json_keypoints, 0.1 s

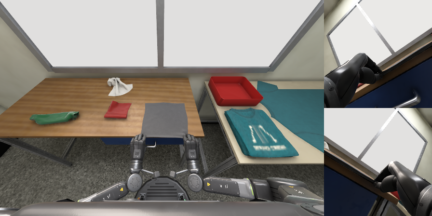R 358 -133 855, 88 2 -47, 47 1 88, 0, tips 13 39 125, 17 50 125, 3 48 126, -13 47 122, -28 49 109. L 359 103 855, 88 -4 -47, -47 2 -88, 0, tips 14 -39 125, 19 -52 126, 3 -48 126, -12 -47 122, -28 -49 109. Base. Head 0 49. Camera 70 -1 1445, 66 0 -75, 0 -100 0
{"right": {"points": [252.5, -136.0, 911.6, 353.5, -133.3, 846.0, 362.9, -133.1, 863.6], "thumb": [13.0, 38.9, 124.9], "index": [17.4, 50.1, 125.3], "middle": [3.0, 48.0, 125.5], "ring": [-12.6, 47.4, 121.9], "little": [-27.6, 48.9, 109.2]}, "left": {"points": [253.4, 107.6, 911.7, 354.3, 103.5, 846.2, 363.8, 103.2, 863.8], "thumb": [13.7, -39.0, 125.3], "index": [19.0, -52.1, 126.0], "middle": [3.1, -48.0, 126.3], "ring": [-12.2, -46.7, 121.9], "little": [-28.0, -48.9, 109.3]}, "base": [0.0, 0.0, 0.000], "head": [-0.001, 0.849]}

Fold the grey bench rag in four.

{"right": {"points": [254.2, -137.2, 921.0, 353.8, -134.4, 853.3, 363.6, -134.2, 870.7], "thumb": [17.7, 63.9, 114.6], "index": [19.4, 37.5, 120.2], "middle": [4.4, 40.8, 122.0], "ring": [-12.6, 47.6, 121.8], "little": [-27.7, 49.2, 109.1]}, "left": {"points": [255.0, 108.0, 921.0, 354.6, 104.5, 853.4, 364.4, 104.0, 870.9], "thumb": [17.3, -64.2, 114.8], "index": [19.6, -36.5, 120.0], "middle": [4.5, -40.8, 122.6], "ring": [-12.2, -47.3, 121.7], "little": [-27.8, -49.6, 109.3]}, "base": [-0.1, 0.1, 0.000]}
